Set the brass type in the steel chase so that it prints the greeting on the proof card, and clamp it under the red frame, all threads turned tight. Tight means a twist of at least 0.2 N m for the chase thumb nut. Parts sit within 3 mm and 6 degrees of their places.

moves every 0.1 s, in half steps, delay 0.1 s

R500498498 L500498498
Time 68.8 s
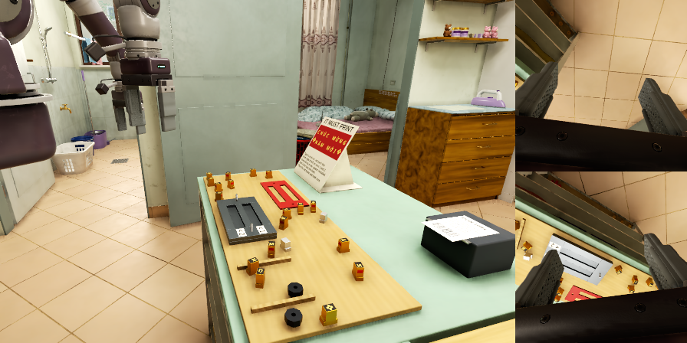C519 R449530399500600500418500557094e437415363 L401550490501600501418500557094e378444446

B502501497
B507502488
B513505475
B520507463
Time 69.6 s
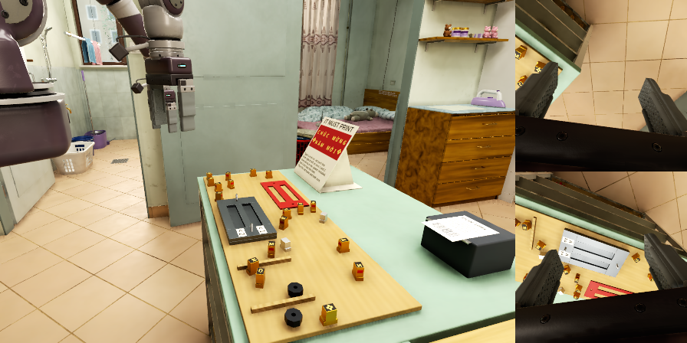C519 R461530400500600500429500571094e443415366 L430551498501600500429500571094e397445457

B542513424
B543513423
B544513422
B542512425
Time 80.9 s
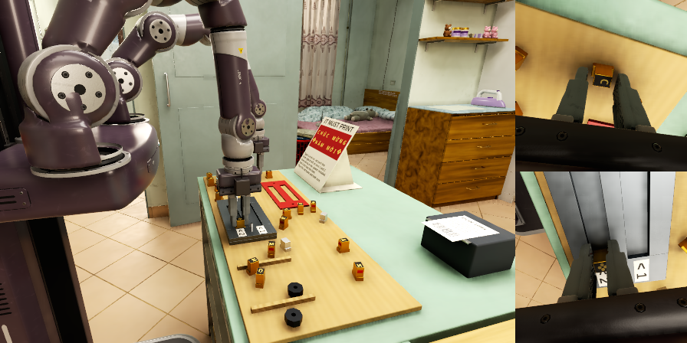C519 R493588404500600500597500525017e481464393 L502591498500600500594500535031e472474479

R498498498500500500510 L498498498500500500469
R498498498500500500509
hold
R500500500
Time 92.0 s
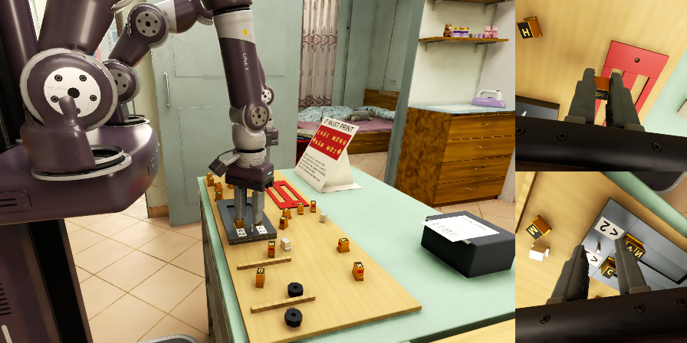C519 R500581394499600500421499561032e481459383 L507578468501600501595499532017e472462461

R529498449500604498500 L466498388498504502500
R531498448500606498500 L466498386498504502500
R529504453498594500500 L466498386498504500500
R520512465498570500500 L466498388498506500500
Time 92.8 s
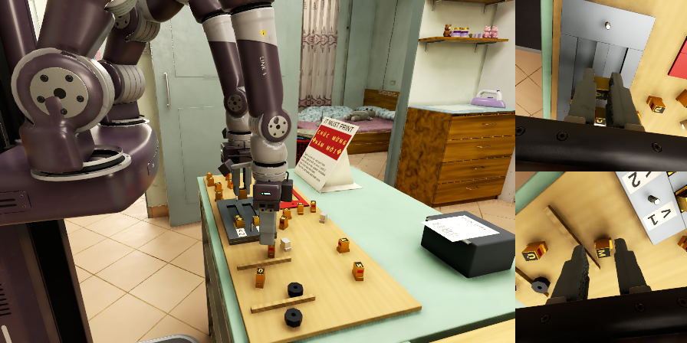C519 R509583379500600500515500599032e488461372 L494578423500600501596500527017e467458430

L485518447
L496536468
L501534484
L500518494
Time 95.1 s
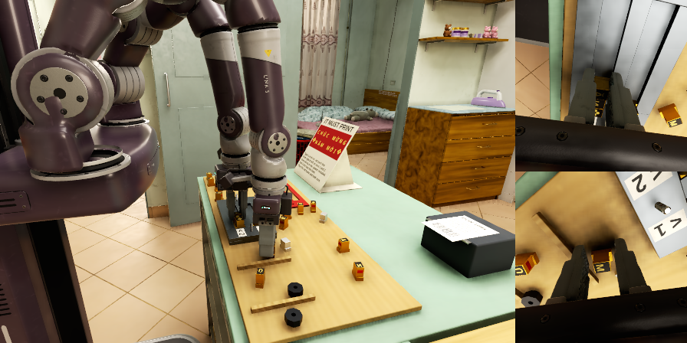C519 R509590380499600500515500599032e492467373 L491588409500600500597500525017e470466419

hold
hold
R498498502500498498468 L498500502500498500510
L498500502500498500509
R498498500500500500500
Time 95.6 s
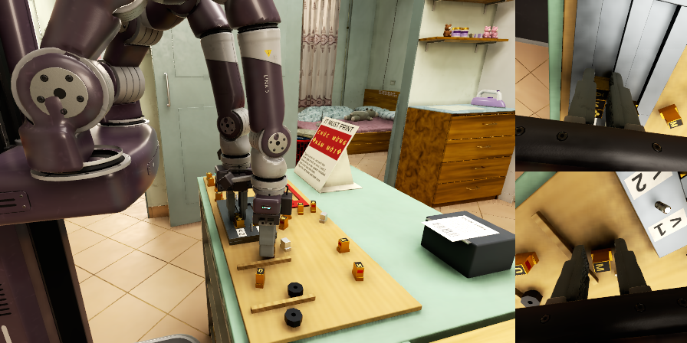C519 R509590380500600500514500599021e492467373 L491589409500600500597500526019e470466419

R498498500
R498494500 L498494500
R498474500 L498470500
R498454500 L498450504500498500506
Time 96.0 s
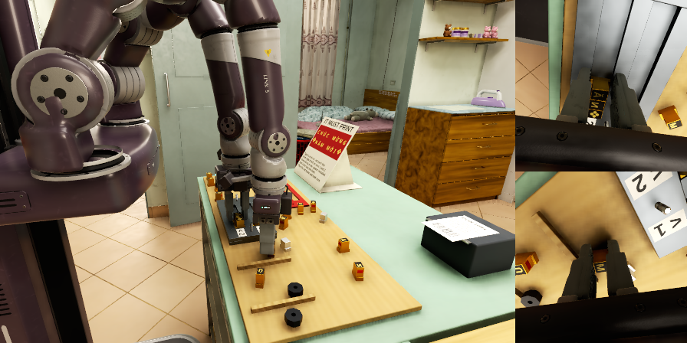C519 R509590380500600500514500599017e492466373 L491589409500600500597500526026e470466419

R498464502 L493462524502480500500
R496482504500502500500 L489484547502456500500
R491476520500516500500 L486496579500428500500
R482462539498534500500 L482498603500408500500
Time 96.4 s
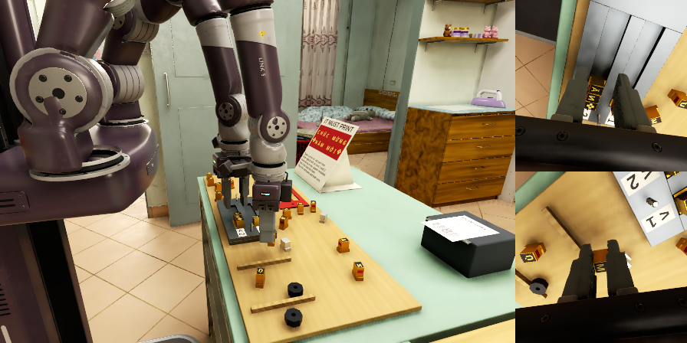C519 R509583380500600500515500599017e488461372 L490582414500600500591500541032e466460424

R467470562498554500500 L478498613502400500500
R456488580500570500500 L476498615502398500500
R453498586502576500500 L476500613502398500500
R451500587502578500500 L478500613502396500500
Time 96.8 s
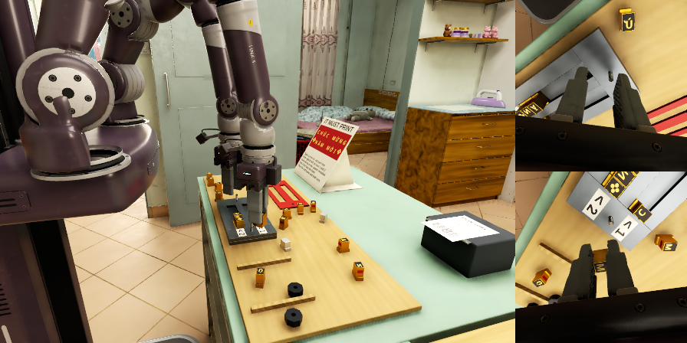C519 R503578392501600499550501587017e481457379 L487581437500600499542501591032e467458440

R451500587502580500500 L478498613502396500500
R453500584502576500500 L478500609502402500500
R462502568502562500500 L481506589504418500500
R473508547502546500500 L487512563504440502500
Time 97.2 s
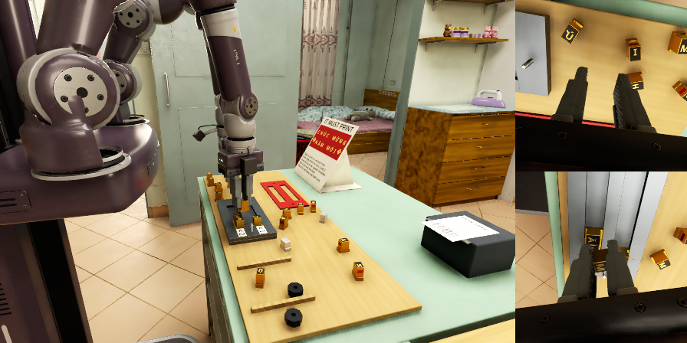C519 R493578410500600499589500545017e474458391 L483582461500600499468501595032e465457458

R485524517502526500500 L494508534502468500500
R496538494 L497502510502490500500
R501528488
hold
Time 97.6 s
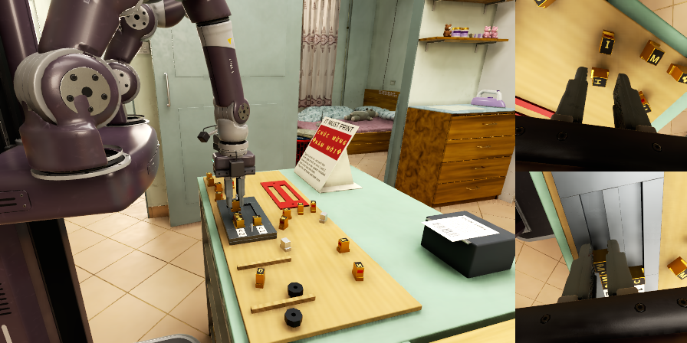C519 R490583416500600499597500525017e473462396 L481583470500600499443501582032e464459464

L498500500
hold
hold
R500502496 L500506498500498500500
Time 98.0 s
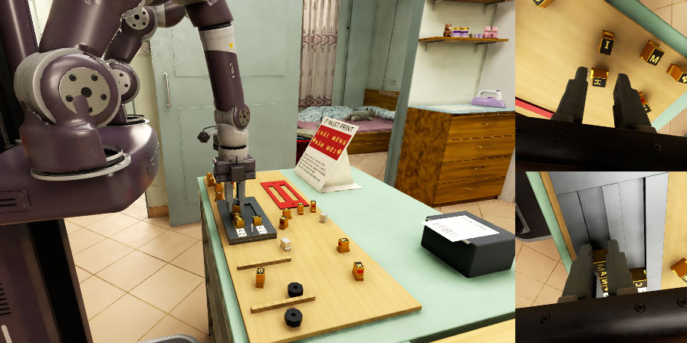C519 R490585415500600500597500525017e474463396 L481584470500600500443500582032e464459464

R498506492 L500518498500496500500
R498508492 L500526500500496500500
R500508496 L500530500500496500500
R500508496 L498522500
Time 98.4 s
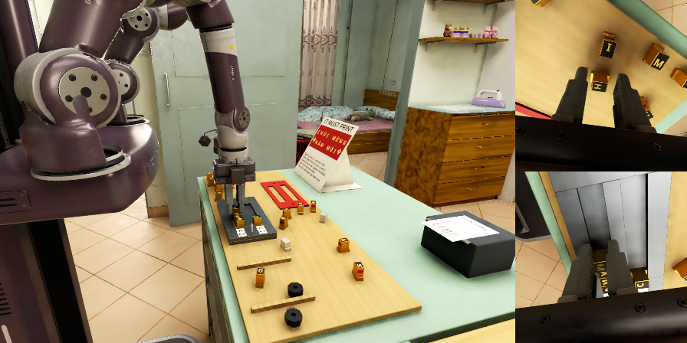C519 R490586414500600500597500525017e474464397 L481587470500600500441500581032e467462465

R498506496 L498512498
R498504496 L498504498
R498504498
hold
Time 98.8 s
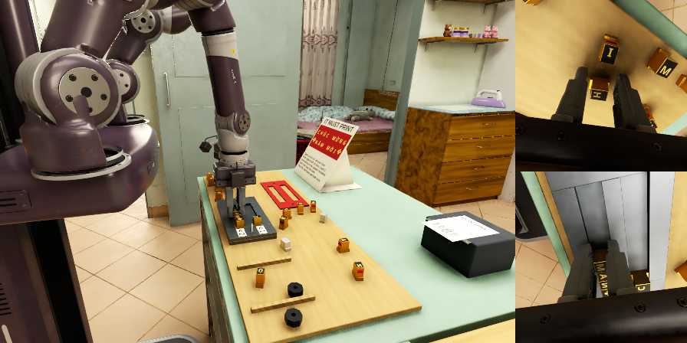C519 R490588414500600500597500525017e475465397 L481591470500600500440500580032e469466466

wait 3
L498498498
hold
hold
R498500498502498500510 L498498498500500500468
R498500498502498500509
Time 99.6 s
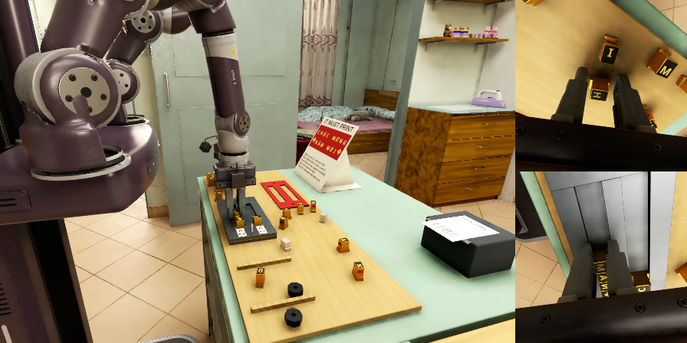C519 R490588414500600500597500525017e475466397 L481591470500600500440500580032e469466466

R500498498500500500500
hold
R498494500 L500494498
R498472500 L500472498
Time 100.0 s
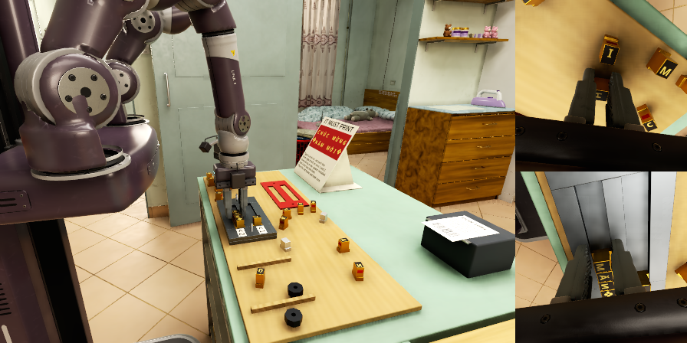C519 R490588414500600500597500526026e476466397 L481591470500600500440500580017e469466466

R500452496500498500506 L500450494502504498500
R505462474500488500500 L505442476500522500500
R513484453500474500500 L515446453500544500500
R520498425500460502500 L526466423500572500500
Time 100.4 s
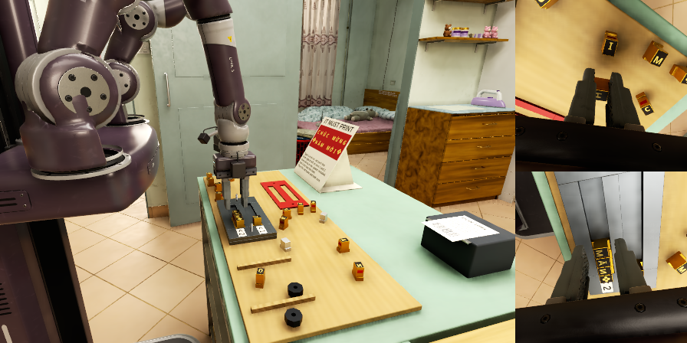C519 R490581412500600500596499529032e474460393 L482582468500600500446500584017e464458462

R527500403500448502500 L535488400500594502500
R530500393500442500500 L538498390498602502500
R530498391500440500500 L538500388496606500500
R528498393498440500500 L536500390496606500500
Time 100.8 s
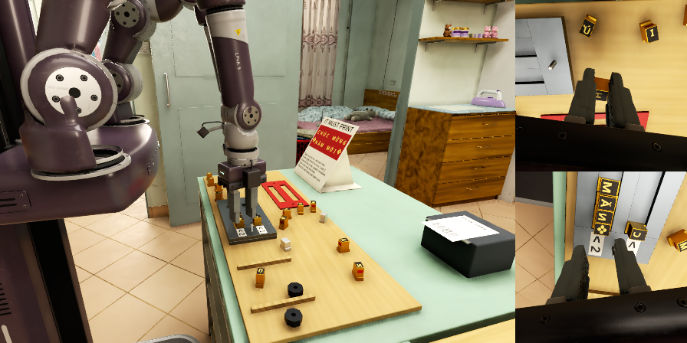C519 R496581393499600501579500561032e480458381 L489578449499600501506499600017e466456447

R528498391498440498500 L536500390498606500500
R528500391498440498500 L538500388498606500500
R528500397498444500500 L536500394496602500500
R523506415498454500500 L529504411496584500500
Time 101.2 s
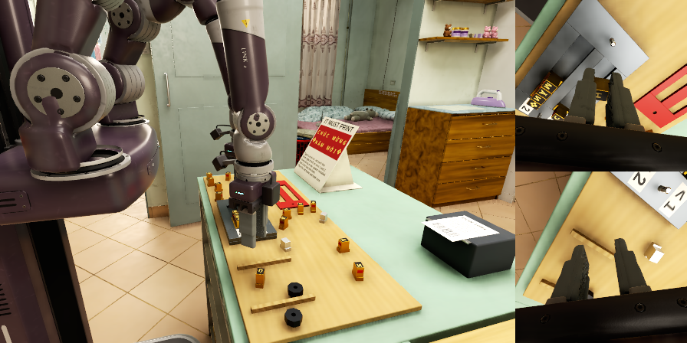C519 R503581370500600501545499589032e486457365 L497578426500600501574499567017e468458432

R517512439498466500500 L522512435498562500500
R508510468496480500500 L510528460498534500500
L505538478
R500498500498500498500 L500528492
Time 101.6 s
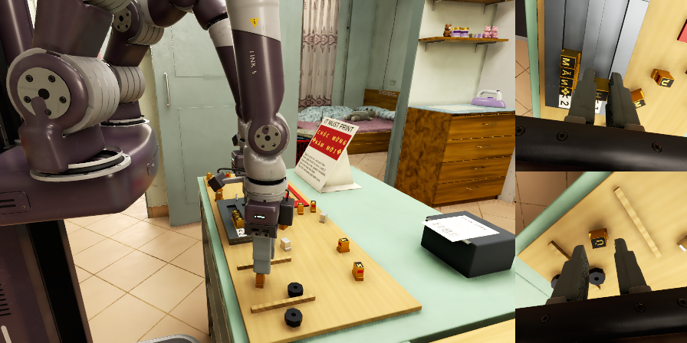C519 R507583357499600501520499598032e490459356 L501582411500600501597500526017e470464423

hold
hold
hold
hold
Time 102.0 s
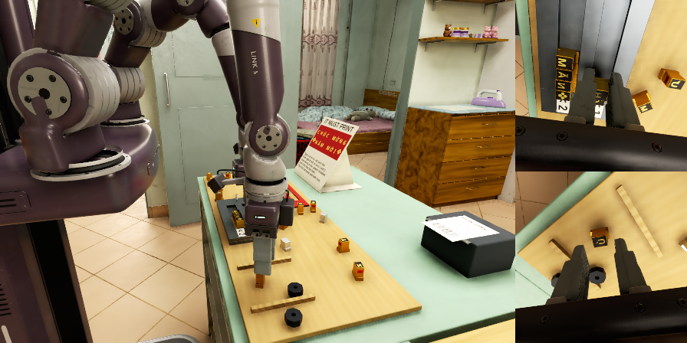C519 R507583356500600500520500598032e489459356 L502585409500600500597500525017e472467422

hold
hold
L498498502
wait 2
R498508502500498500500 L500502500
R500516502 L502506496
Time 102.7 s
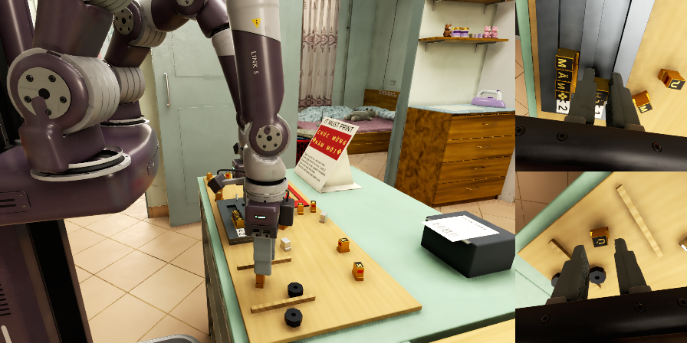C519 R507583356500600500520500598032e489459356 L502585410500600500597500525017e472467422

R500524500500498500500 L502508496
R498528500500498500500 L500508500
R498522502 L498506500
R498512502 L498506498
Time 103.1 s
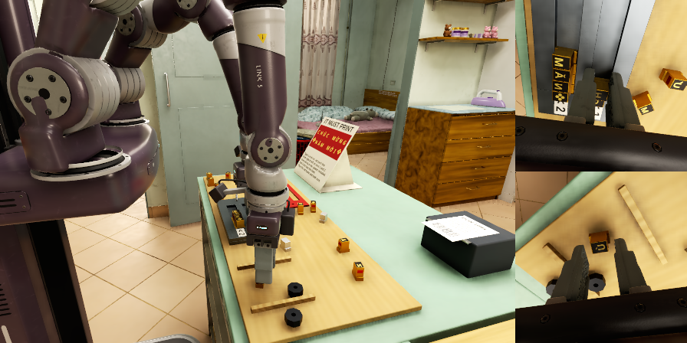C519 R507588356500600500519500598032e493464356 L502587409500600500597500525017e473468421

L498504498
L498504500
L498502502
hold
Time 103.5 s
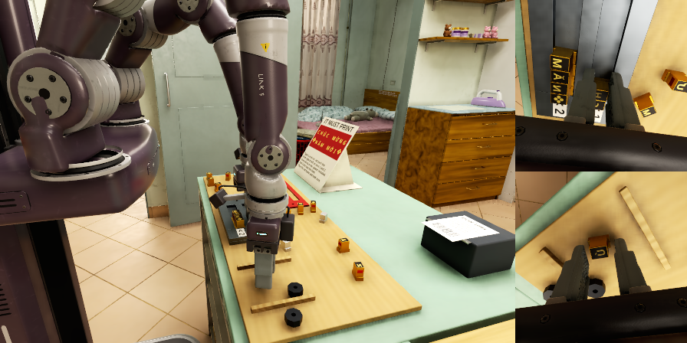C519 R507590356500600500519500598032e494465356 L502589408500600500597500525017e474469421

hold
R498498502500500500468 L498500502500500500510
L498500502500500500509
hold
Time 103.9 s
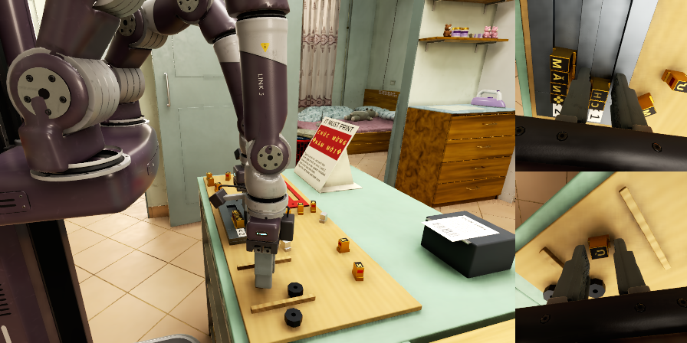C519 R507590356500600500519500598018e494465356 L502589409500600500597500525027e474469421

hold
R498484500 L498484502
R498460500 L498458502
R497446514500488500500 L493454514500496500506
